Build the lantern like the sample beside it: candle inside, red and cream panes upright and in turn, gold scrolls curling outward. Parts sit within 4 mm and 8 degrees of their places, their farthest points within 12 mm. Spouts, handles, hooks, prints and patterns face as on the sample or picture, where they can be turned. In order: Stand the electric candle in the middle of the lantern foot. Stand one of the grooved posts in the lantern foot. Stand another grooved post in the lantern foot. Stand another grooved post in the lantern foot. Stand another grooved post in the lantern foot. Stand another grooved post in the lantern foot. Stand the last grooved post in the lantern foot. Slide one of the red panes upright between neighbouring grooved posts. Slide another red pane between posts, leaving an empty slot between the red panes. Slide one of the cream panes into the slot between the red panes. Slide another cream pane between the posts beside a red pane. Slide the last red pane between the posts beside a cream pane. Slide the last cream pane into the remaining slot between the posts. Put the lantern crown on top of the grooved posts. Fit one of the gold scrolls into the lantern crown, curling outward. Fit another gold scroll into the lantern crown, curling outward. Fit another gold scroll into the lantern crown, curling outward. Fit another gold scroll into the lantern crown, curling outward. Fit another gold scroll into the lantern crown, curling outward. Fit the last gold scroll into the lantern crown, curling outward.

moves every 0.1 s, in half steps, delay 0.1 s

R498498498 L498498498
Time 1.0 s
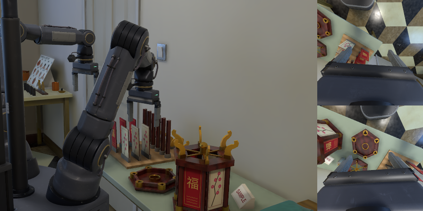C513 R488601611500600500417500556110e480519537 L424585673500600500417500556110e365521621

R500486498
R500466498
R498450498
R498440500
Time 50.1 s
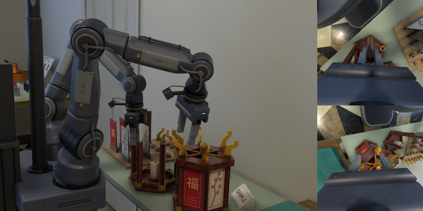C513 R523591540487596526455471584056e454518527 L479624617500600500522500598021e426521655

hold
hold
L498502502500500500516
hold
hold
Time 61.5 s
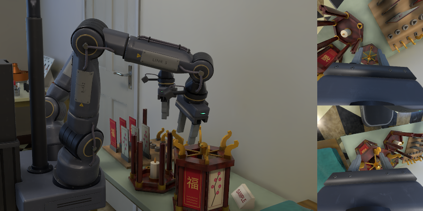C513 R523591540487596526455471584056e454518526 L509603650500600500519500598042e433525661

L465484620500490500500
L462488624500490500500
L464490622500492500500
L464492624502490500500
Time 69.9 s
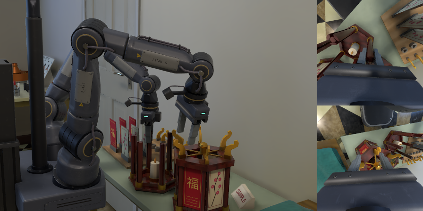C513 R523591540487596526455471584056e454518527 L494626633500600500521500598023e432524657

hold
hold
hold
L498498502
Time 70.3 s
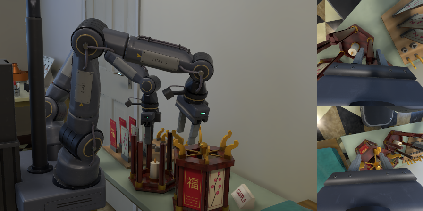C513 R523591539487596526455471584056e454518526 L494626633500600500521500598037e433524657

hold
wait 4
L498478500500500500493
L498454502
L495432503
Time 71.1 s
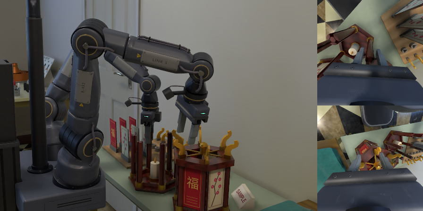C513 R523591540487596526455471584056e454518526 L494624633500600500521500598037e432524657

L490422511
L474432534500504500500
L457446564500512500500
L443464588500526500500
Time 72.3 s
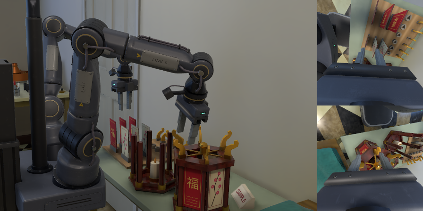C513 R522591540487596526455471584056e454518527 L465603678501600499577500564030e391518670

L444530584502518500500
L460542559
L479550531
L490542511
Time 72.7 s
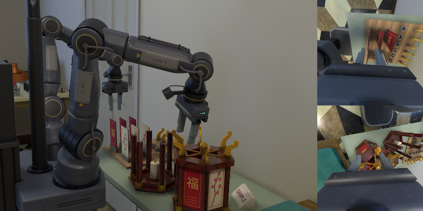C513 R522591540487596526455471584056e454518527 L452611698501600499588500547030e387518671

L496530501
L498514500
hold
hold
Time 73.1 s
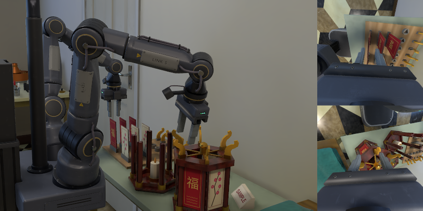C513 R523591540487596526455471584056e454518526 L451618700500600500588500547030e390519672

L498498498
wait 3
L500498498
hold
hold
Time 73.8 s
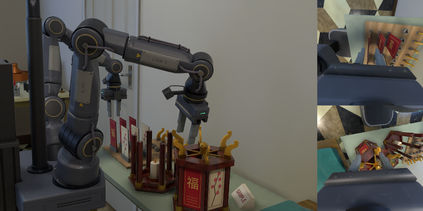C513 R522591540487596526455471584056e454518526 L451617699500600500588500547030e389518672

hold
L498520500
L496542501
L496554501500502502500
L498556500
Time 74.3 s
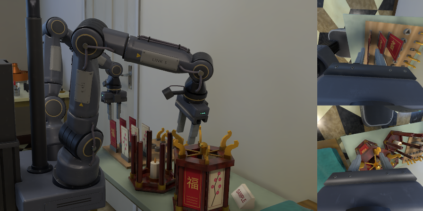C513 R522591540487596526455471584056e454518526 L451622699500600500588500547030e392519674

L498546498
L498528500
L496512499
hold
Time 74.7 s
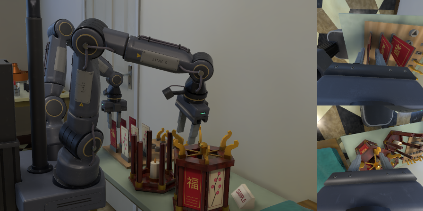C513 R523591540487596526455471584056e454518526 L451632699499600499589501546030e398521677

hold
hold
L500500500502500498470
hold
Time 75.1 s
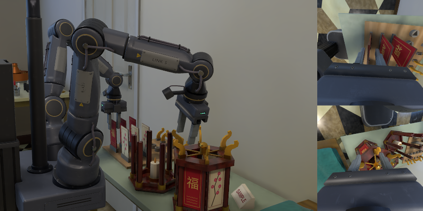C513 R523591540487596526455471584056e454518526 L451632699500600500589501546030e398521677

L498498500500500500500
hold
hold
hold
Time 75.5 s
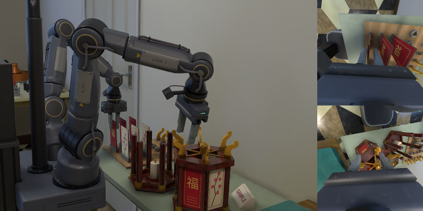C513 R523591540487596526455471584056e454518526 L451632699500600500589500546014e398521677

hold
hold
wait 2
L498478500
L498450498500498500500
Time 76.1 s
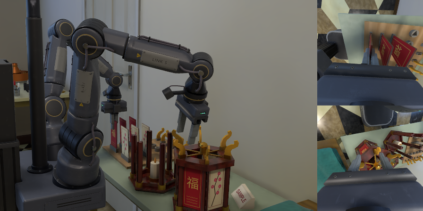C513 R523591540487596526455471584056e454518526 L451632699500600500589500546003e398521677

L499418494500494500500
L502394490500486500500
L507380479500466500500
L512378465500446500500
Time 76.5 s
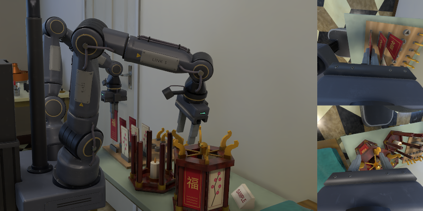C513 R522591540487596526455471584056e454518526 L451616698500600500586500551003e389518672

L514390452498428500500
L517408442498416500500
L520424436500412500500
L521438434500412500500
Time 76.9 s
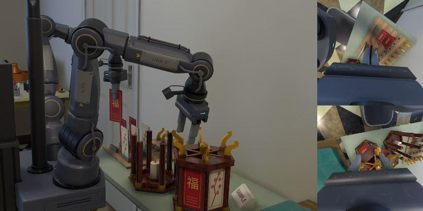C513 R522591540487596526455471584056e454518526 L455593689500600500551500586003e381518667

L521450432498410500500
L523458431498410500500
L523466431498410500500
L521472428500410500500
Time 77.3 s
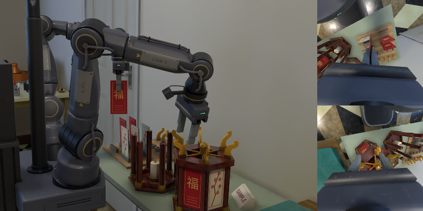C513 R522591540487596526455471584056e454518526 L460581674500600500487500599003e382517667

L522476427500412500500
L524480427498414500500
L526482423498410500500
L525486419500410500500
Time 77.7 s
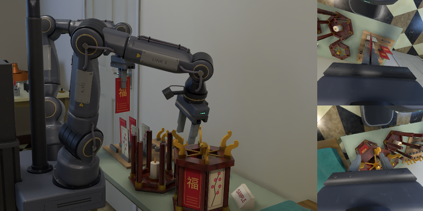C513 R522591540487596526455471584056e454518526 L465576659500600500429500570003e387517667

L528490413500412498500
L531494406500414498500
L533500394498418500500
L536506386498426500500
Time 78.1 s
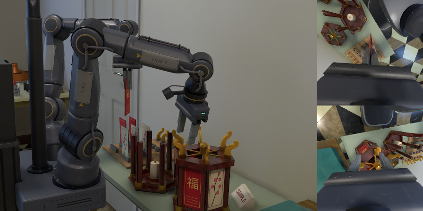C513 R522591540487596526455471584056e454518526 L472573639500600501401500511003e398516665

L537514384500446498500
L535524392500468498500
L525534417
L517540444498496500500
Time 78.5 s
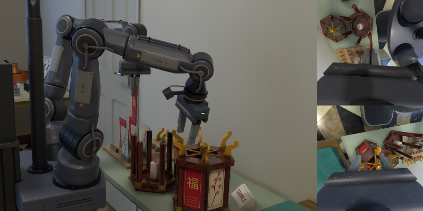C513 R523591539487596526455471584056e454518526 L480577615500600501404500471003e413516655

L506536473
L501528492
L498514502
hold
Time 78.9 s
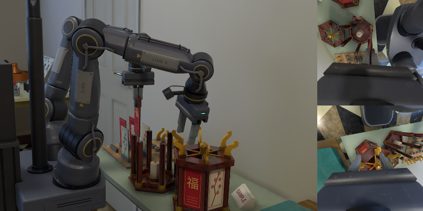C513 R523591540487596526455471584056e454518526 L483584607500600500405500469003e419517651

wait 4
L496498501
hold
hold
L496504501
L496510501498500498500
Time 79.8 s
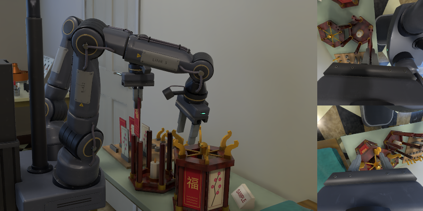C513 R523591539487596526455471584056e454518526 L483585607500600500405500469003e419517651

L496512501
L496510501
L498512502
L498512502
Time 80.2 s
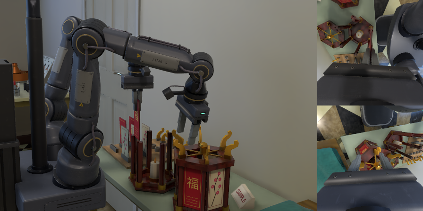C513 R523591540487596526455471584056e454518526 L482588607501600500405500469003e418517652

L496506501
hold
hold
L498522502
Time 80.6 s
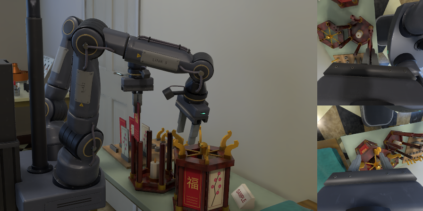C513 R523591540487596526455471584056e454518526 L482589607500600500405500469003e419517652

L498546502
L498570502
L498588500
L498594500
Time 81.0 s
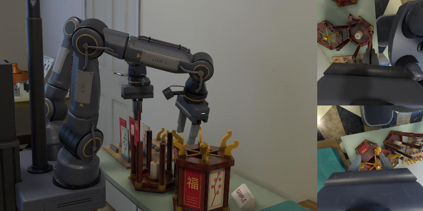C513 R523591540487596526455471584056e454518526 L482599607500600500405500469003e421518651

L496594501
L496586501
L498570502
L496552501
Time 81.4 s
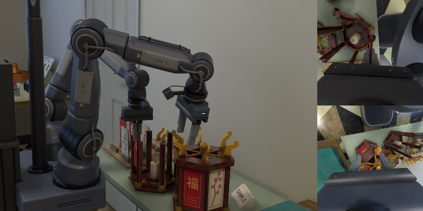C513 R523591540487596526455471584056e454518526 L482619607500600500405500469003e428521649

L496530501
L498512500
hold
hold
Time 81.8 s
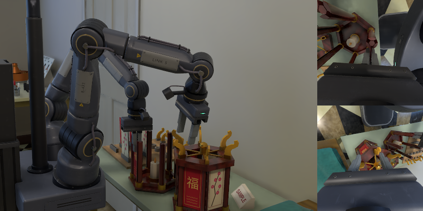C513 R523591539487596526455471584056e454518526 L482627607500600500405500469003e432522647

L498502502500500500519
hold
hold
hold
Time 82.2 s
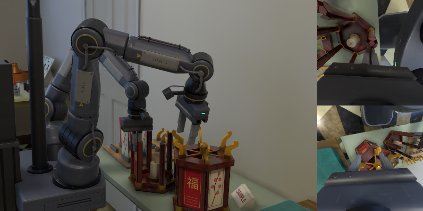C513 R523591539487596526455471584056e454518526 L482627607500600500405500469010e432523647

hold
hold
hold
L496474499500500500508
